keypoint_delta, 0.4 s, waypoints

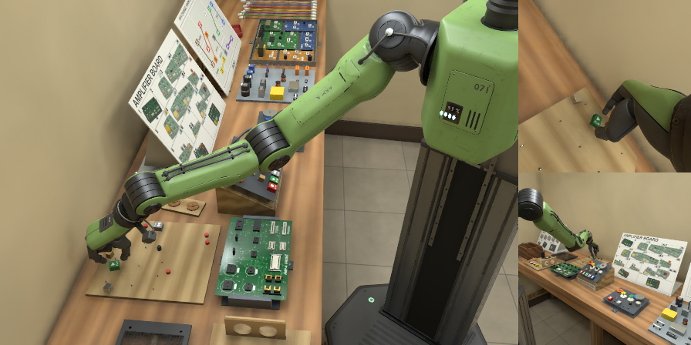R -346 855 733, -3 98 19, -98 1 -19, 17, tips 15 24 124, 15 69 125, 7 43 74, -10 40 66. Base. Camera 894, -1 64 77, 100 2 0

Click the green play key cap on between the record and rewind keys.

R500510496498500501498500499t500500500i500500500m500501499r500500499 B500500500
